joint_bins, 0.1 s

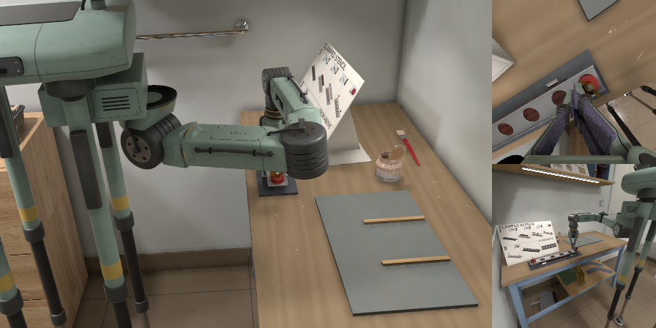R joints 36 94 -84 129 97 -92 -50, 549 179 71, -1 0 -100, -60 -80 1, 0. Torso joints 613. Base. Camera 307 -1112 809, 10 87 -49, 99 -14 -4

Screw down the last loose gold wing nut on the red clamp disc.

129 129 131 127 131 126 125 72 128 128 128 128
